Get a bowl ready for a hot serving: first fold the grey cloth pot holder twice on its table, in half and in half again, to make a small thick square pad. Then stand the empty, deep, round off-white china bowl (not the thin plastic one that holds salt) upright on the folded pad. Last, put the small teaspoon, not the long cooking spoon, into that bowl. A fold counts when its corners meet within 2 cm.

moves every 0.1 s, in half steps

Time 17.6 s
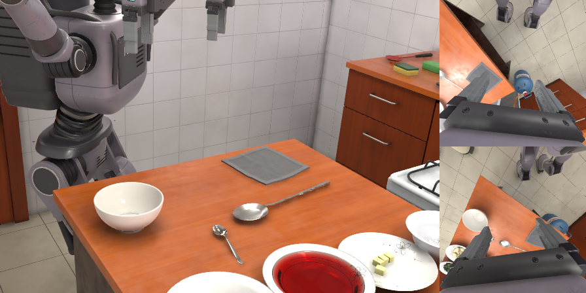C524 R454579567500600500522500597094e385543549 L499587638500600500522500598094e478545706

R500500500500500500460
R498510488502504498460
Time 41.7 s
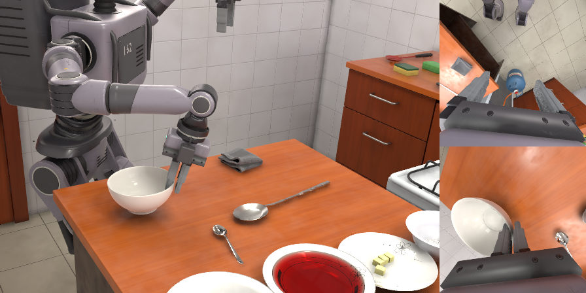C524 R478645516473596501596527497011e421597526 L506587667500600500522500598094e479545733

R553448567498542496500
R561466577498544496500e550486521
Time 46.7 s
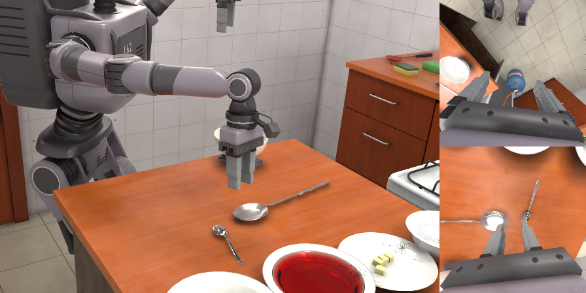C524 R513638501506599489431496428036e448590542 L506587667500600500522500598094e479545733

R485554402484560480500
R489556428488546484500
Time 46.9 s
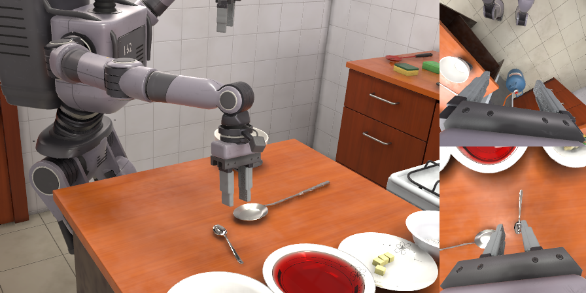C524 R511643490508598482416497446036e448593542 L506587667500600500522500598094e479545733

R493544454492532488500
R500524480496516492500
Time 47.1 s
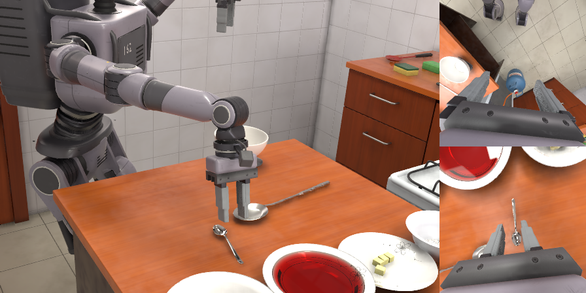C524 R510648485510597478410499457036e448595542 L506587667500600500522500598094e479545733

hold
hold
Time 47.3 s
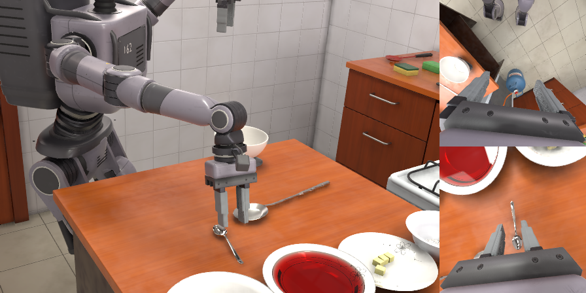C524 R510649484511597477409501459036e447596541 L506587667500600500522500598094e479545733

R500500502
hold
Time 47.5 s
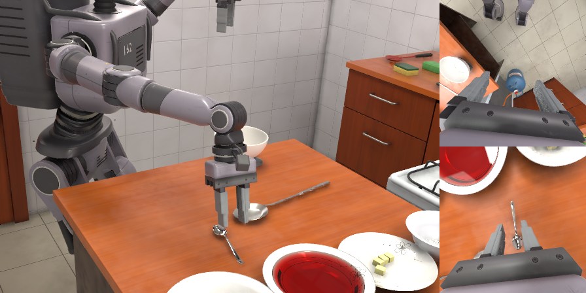C524 R510649484511597477409500459036e447596541 L506587667500600500522500598094e479545733

hold
R498518498500504502500
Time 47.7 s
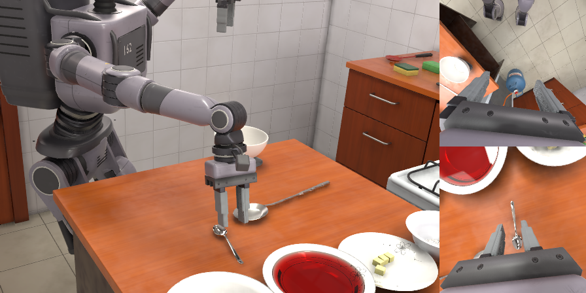C524 R510649484511597477409500459036e447596541 L506587667500600500522500598094e479545733

R496538498500506502500
R498550500500506500500
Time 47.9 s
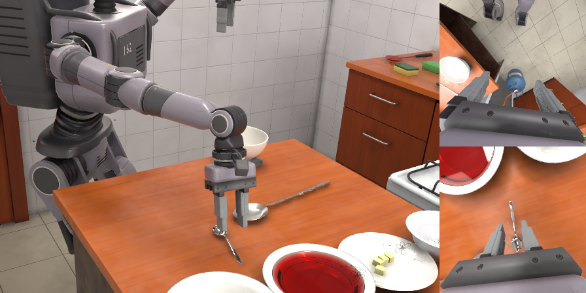C524 R509653484510597476408500461036e448598542 L506587667500600500522500598094e479545733

R498548500
R500542500
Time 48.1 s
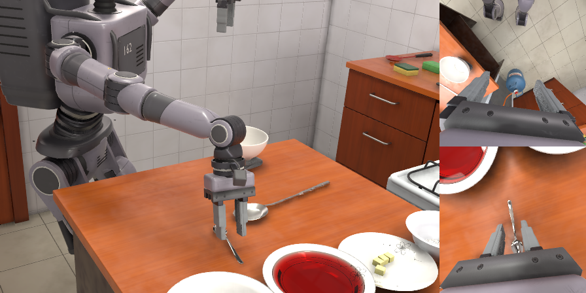C524 R509658483510597476407500463036e448600541 L506587667500600500522500598094e479545733

R500534500500500500464
R502522502
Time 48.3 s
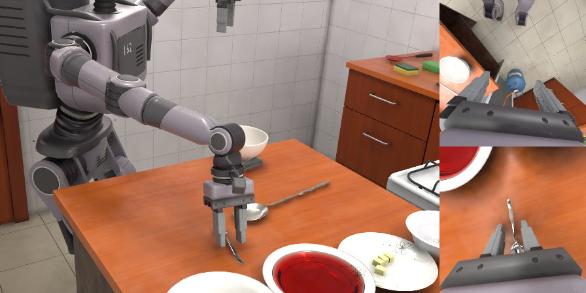C524 R509661483510597476407500463036e449602542 L506587667500600500522500598094e479545733

R500510500
hold
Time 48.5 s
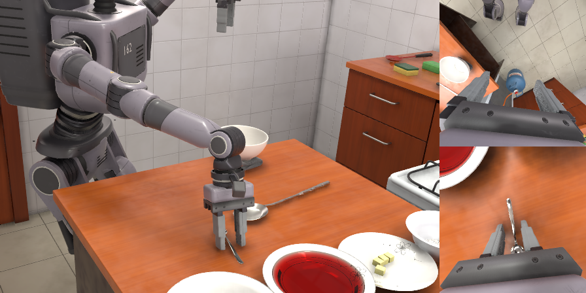C524 R509663483510597476407500463036e449603543 L506587667500600500522500598094e479545733

hold
hold
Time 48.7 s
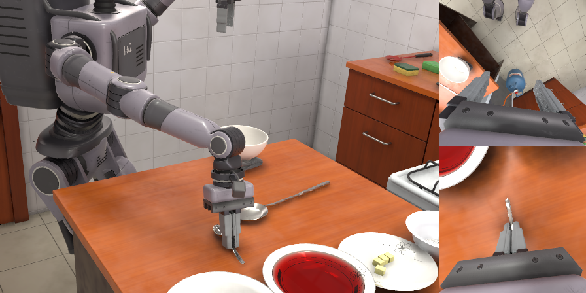C524 R509663483510597476407500463006e449603543 L506587667500600500522500598094e479545733

hold
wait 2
R502478508498500500500
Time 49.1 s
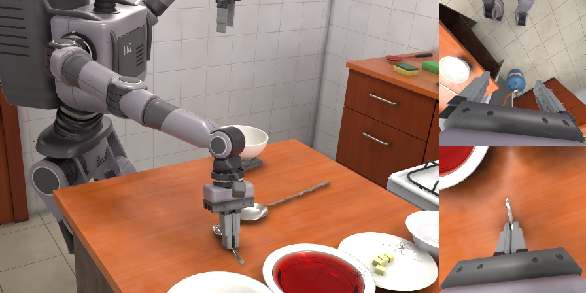C524 R509663483510597476407500463006e449603543 L506587667500600500522500598094e479545733

R504458520496500498500
R505434536492500496500
